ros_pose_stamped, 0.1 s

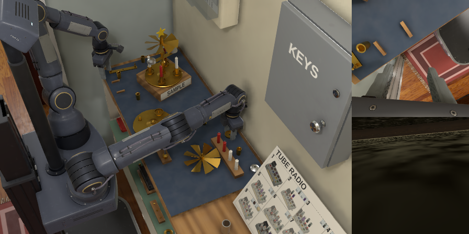R 681 -94 25, -1 1 -100, 0 -100 -1, 40. L 296 381 136, 0 0 -100, -64 -77 0, 51. Base. Camera 34 -1103 1386, 26 64 -73, 92 -40 -3
right_pose: {position: {x: 0.6814, y: -0.0941, z: 0.0247}, orientation: {x: -1.000, y: 0.000, z: 0.006, w: 0.003}}
right_gripper: {position: 0.0404}
left_pose: {position: {x: 0.2959, y: 0.3806, z: 0.1361}, orientation: {x: -0.940, y: 0.342, z: -0.001, w: 0.001}}
left_gripper: {position: 0.0515}
base: {forward: 0.0000, left: 0.0000, turn_left: 0.000}

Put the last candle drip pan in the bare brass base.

right_pose: {position: {x: 0.6809, y: -0.0942, z: 0.0301}, orientation: {x: -1.000, y: 0.001, z: 0.006, w: 0.003}}
right_gripper: {position: 0.0330}
left_pose: {position: {x: 0.2960, y: 0.3808, z: 0.1360}, orientation: {x: -0.940, y: 0.342, z: -0.001, w: 0.001}}
